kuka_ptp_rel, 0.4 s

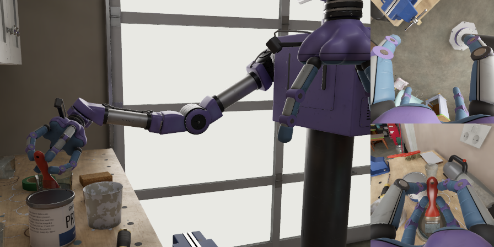R joints 52 10 48 88 -81 90, 886 -169 168, 53 75 -40, 42 -64 -64, 38, tips 0 -31 178, 32 -1 178, 1 26 177, -26 -1 177. L joints -1 137 118 -70 81 -93, 444 406 319, 0 0 -100, 0 -100 0, 195, tips 0 110 179, 110 0 179, 0 -110 179, -110 0 179. Camera 936 834 420, -42 -89 -15, -90 43 0

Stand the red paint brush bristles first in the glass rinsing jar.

R: PTP_REL {A1 0.05, A2 0.00, A3 0.09, A4 -0.03, A5 -0.07, A6 0.15}
R: GRIP(43.5)
R: SET_thumb({thumb_x -1.0, thumb_y -13.9, thumb_z 5.6})
R: SET_index({index_x 19.8, index_y 5.7, index_z 8.7})
R: SET_middle({middle_x 5.7, middle_y 17.0, middle_z 7.1})
R: SET_ring({ring_x -16.1, ring_y -5.1, ring_z 7.0})
L: PTP_REL {A1 0.01, A2 -0.05, A3 0.00, A4 -0.05, A5 0.03, A6 0.00}
